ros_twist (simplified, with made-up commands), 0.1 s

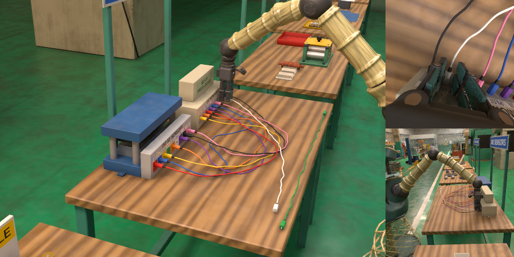R 512 -860 906, 0 0 -100, 67 74 0, 26. Base. Camera 1402 1054 1715, -32 -85 -42, -94 35 2

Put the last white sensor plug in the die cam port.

twist: {linear: {x: -0.009, y: 0.020, z: 0.060}, angular: {x: 0.00, y: 0.01, z: 0.08}}
gripper: {position: 0.026}
cmd_vel: {linear: {x: 0.000, y: 0.000}, angular: {z: 0.00}}
